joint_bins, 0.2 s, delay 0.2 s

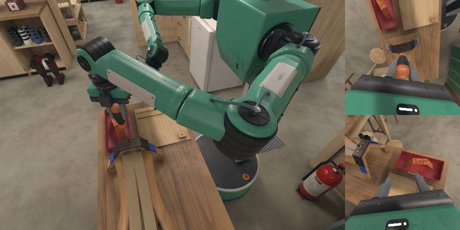R joints 91 28 -105 117 43 -62 -103, 576 1 237, 57 31 -76, 47 -88 -1, 66. L joints 94 39 -82 87 -88 101 -65, 655 231 367, -1 0 -100, -92 39 1, 29. Torso joints 776. Base. Camera 583 676 798, -16 -67 -73, -96 26 -3

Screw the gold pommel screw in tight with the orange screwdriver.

128 128 128 128 128 128 128 152 127 126 130 126 128 130 41 31 128 128 128 128
